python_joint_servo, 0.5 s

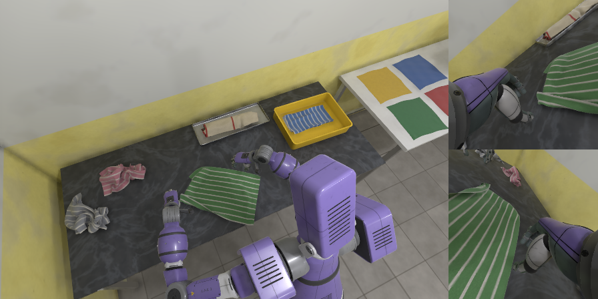R joints 57 14 -43 84 40 -69 -4, 537 11 90, -1 0 -100, 70 71 0, 47, tips 15 16 125, 21 77 126, 4 77 125, -12 78 122. L joints 20 61 -8 102 53 -52 12, 478 393 112, 8 -1 -100, -99 8 -8, 46, tips 15 -16 125, 21 -78 125, 4 -77 125, -13 -78 122. Torso joints 499. Base. Camera 47 314 1308, 45 -19 -87, -39 -92 0
right.servo_j([0.989, 0.246, -0.756, 1.474, 0.693, -1.201, -0.068])
right.gripper.move(0.047)
right.move_thumb(0.015, 0.016, 0.125)
right.move_index(0.021, 0.077, 0.126)
right.move_middle(0.004, 0.077, 0.125)
right.move_ring(-0.012, 0.078, 0.122)
left.servo_j([0.350, 1.068, -0.134, 1.781, 0.930, -0.908, 0.213])
left.gripper.move(0.046)
left.move_thumb(0.015, -0.016, 0.125)
left.move_index(0.021, -0.078, 0.125)
left.move_middle(0.004, -0.077, 0.125)
left.move_ring(-0.013, -0.078, 0.122)
torso.move(0.499)
base.move(0.000, 0.000, 0.000)

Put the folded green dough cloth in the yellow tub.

right.servo_j([1.004, 0.225, -0.775, 1.433, 0.713, -1.184, -0.121])
right.move_thumb(0.015, 0.015, 0.125)
left.servo_j([0.297, 0.891, -0.163, 2.122, 0.437, -1.299, 0.789])
left.gripper.move(0.047)
left.move_thumb(0.015, -0.016, 0.124)
